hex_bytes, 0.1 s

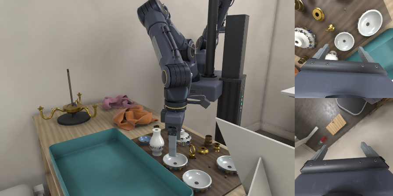R 531 84 1640, 0 100 0, -100 0 4, 110. L 82 346 611, 0 100 0, -27 0 -96, 97. Base. Camera 430, -1 29 96, 100 2 0

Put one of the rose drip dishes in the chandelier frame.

8008008008008008000007FC7FE81C800800800109800800800
